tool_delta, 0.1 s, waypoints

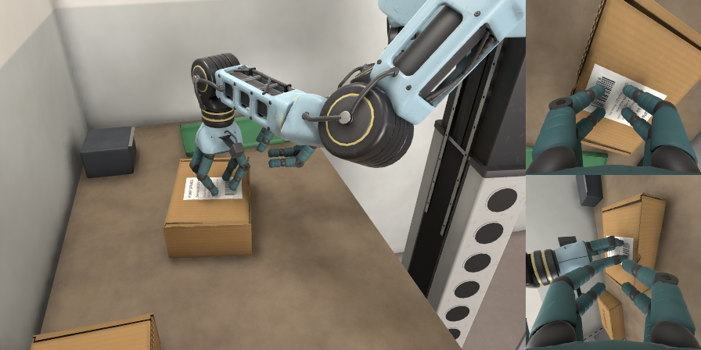R 9 391 679, -84 55 -2, 54 84 1, 23, tips 18 -20 131, 19 19 131, -19 20 131, -19 -20 131. L -88 464 677, -4 100 -1, -88 -4 -47, 23, tips 18 20 131, 19 -19 131, -19 -19 131, -19 20 131. Base. Camera 554, 0 55 83, 100 1 0

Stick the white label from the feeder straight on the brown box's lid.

R500501500501500500499t500500500i500499500m500499500r500501500 L521517457501500500499t500499499i500499500m500499500r500500500 B500500500
